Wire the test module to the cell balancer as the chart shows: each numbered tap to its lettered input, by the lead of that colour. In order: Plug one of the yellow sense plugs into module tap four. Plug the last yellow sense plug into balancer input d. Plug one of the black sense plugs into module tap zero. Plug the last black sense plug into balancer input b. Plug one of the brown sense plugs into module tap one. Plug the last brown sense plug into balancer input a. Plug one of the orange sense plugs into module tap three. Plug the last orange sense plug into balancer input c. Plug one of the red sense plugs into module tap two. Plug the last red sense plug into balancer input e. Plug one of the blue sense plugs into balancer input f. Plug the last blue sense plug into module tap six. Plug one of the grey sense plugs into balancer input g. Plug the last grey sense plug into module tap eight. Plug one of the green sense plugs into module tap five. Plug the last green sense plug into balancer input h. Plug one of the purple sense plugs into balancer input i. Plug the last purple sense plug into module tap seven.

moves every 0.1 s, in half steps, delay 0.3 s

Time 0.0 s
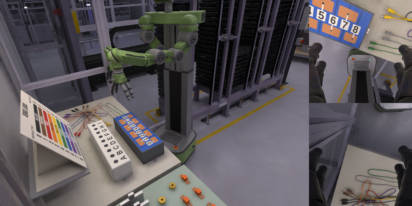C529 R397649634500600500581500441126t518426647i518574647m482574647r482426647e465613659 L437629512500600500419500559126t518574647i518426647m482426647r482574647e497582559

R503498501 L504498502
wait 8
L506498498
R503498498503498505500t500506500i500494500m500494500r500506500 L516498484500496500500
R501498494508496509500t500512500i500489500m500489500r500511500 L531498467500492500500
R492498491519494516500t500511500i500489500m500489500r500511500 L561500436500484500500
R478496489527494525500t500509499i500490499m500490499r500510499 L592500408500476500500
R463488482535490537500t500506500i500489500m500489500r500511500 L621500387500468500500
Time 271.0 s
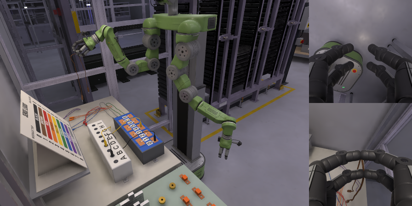C529 R362565548415541467451462578000t518495631i518506631m482512630r482499631e447608584 L600728470501600499453500412024t518520646i518480647m482480647r482520647e546636517

hold
hold
hold
hold
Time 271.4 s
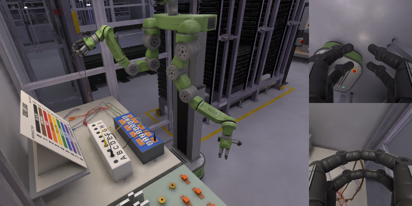C529 R362565548415541467451462578000t518495631i518506631m482512630r482499631e447608583 L600728470501600499453500412024t518520646i518480647m482480647r482520647e546636517

hold
hold
hold
hold
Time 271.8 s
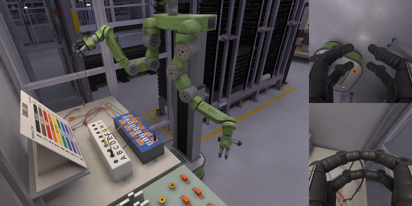C529 R362565548415541467451462578000t518495631i518506631m482512630r482499631e447608583 L600728470501600499453500412024t518520646i518480647m482480647r482520647e546636517

hold
hold
hold
hold
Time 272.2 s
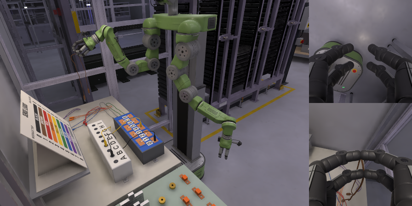C529 R362565548415541467451462578000t518495631i518506631m482512630r482499631e447608583 L600728470501600499453500412024t518520646i518480647m482480647r482520647e546636517

hold
hold
hold
hold
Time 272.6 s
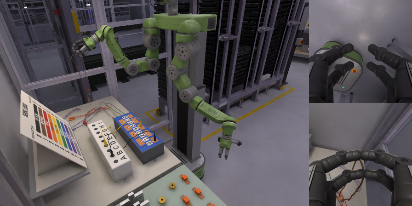C529 R362565548415541467451462578000t518495631i518506631m482512630r482499631e447608583 L600728470501600499453500412024t518520646i518480647m482480647r482520647e546636517

hold
hold
hold
hold
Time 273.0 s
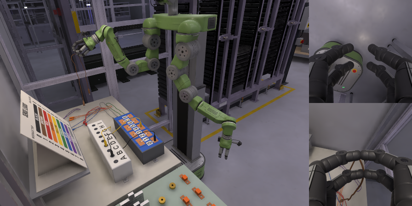C529 R362565548415541467451462578000t518495631i518506631m482512630r482499631e447608583 L600728470501600499453500412024t518520646i518480647m482480647r482520647e546636517

hold
hold
hold
hold
